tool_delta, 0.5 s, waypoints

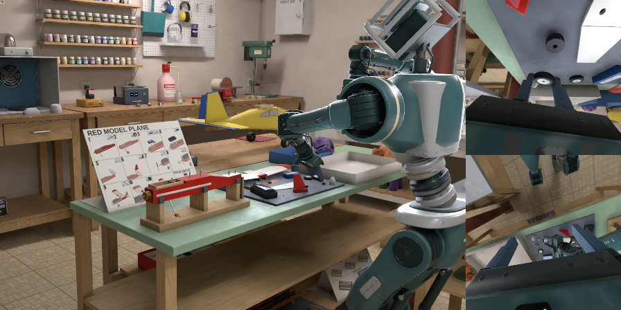R 446 186 1765, 0 100 1, -79 0 -61, 110. L 350 463 1936, 45 78 43, -56 -13 82, 38. Base. Camera 517, 0 19 98, 100 -2 0

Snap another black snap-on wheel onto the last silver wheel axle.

R448485531505487564485 L504481430488501577462
